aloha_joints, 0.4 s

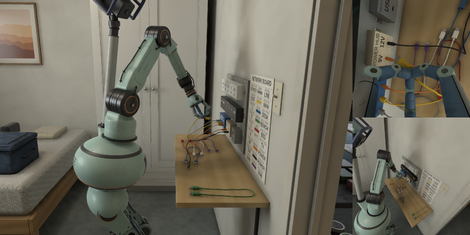R joints -35 24 109 -52 50 -68, 462 166 989, 36 -41 -84, -66 52 -54, 0, tips 0 -9 131, 7 2 134, -8 2 134. Torso joints 285. Base. Camera -144 -1226 1344, 29 93 -23, 96 -30 1
[-0.615, 0.424, 1.900, -0.908, 0.875, -1.179, 0.00, 0.000, -0.009, 0.131, 0.007, 0.002, 0.134, -0.008, 0.002, 0.134, 0.285, 0.000, 0.000, 0.000]

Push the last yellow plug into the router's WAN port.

[-0.687, 0.507, 1.676, -0.955, 0.848, -1.447, 0.03, 0.000, 0.001, 0.123, -0.013, -0.007, 0.116, 0.012, -0.006, 0.116, 0.285, 0.000, 0.000, 0.000]
